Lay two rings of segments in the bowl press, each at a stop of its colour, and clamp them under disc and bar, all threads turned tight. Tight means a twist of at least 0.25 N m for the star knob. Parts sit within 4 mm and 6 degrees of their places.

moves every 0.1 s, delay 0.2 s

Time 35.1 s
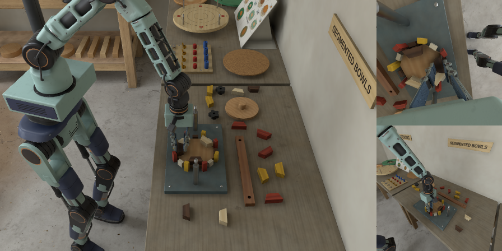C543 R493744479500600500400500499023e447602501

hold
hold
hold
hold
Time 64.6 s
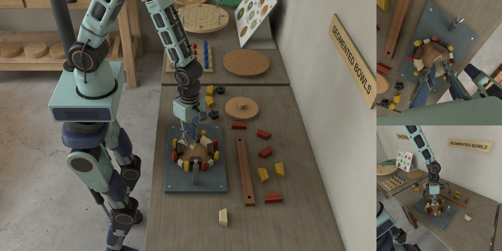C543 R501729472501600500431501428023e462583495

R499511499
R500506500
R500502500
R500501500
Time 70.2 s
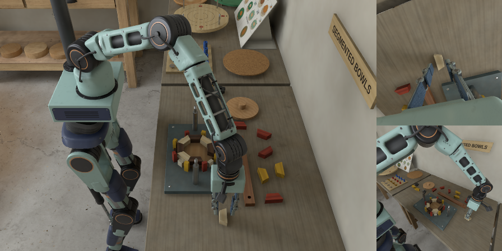C543 R530747412500600500400500501039e490621468

R500507499
R500502500
hold
R500500500500500500473
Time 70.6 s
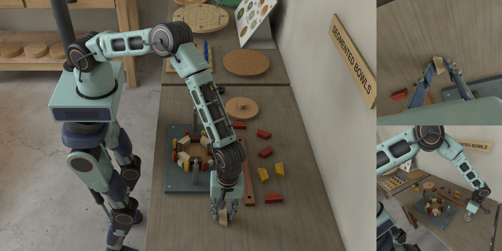C543 R530752412500600500400500501039e491625466

hold
hold
hold
hold
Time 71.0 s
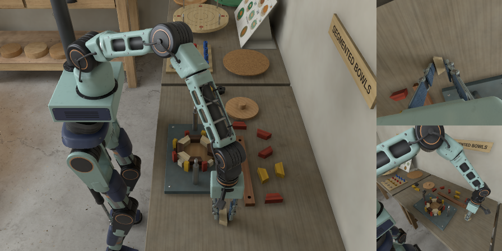C543 R530752412500600500400500501027e491625466

hold
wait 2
R500492500
R500484501
R499474505500503500500
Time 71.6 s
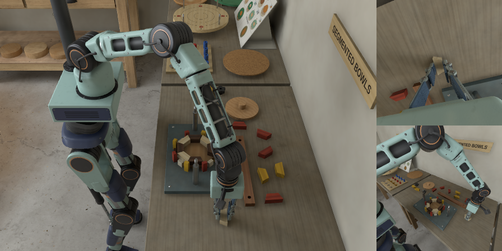C543 R530752412500600500400500501023e491625466

R497469511500506500500
R495468522500511500500
R493472533501515500500
R492478541501517501500
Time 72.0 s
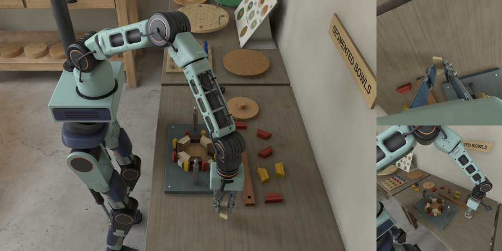C543 R530742414501600499400501506023e488617470

R491483544501517501500
R491487547501518501500
R491489548501518501500
R491491547501517501500
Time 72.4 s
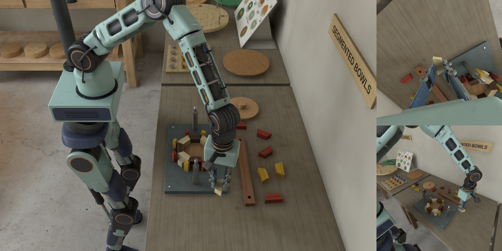C543 R526732430501600499404501529023e485604484

R491494548500518500500
R490497547500517500500
R491499545501516501500
R493504538501513501500
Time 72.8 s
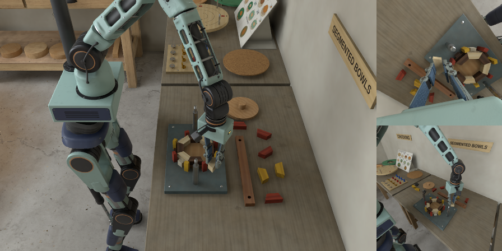C543 R522728451501600499416501554023e481596498

R494510528501508501500
R497515516501504500500
R499515506
R500512501
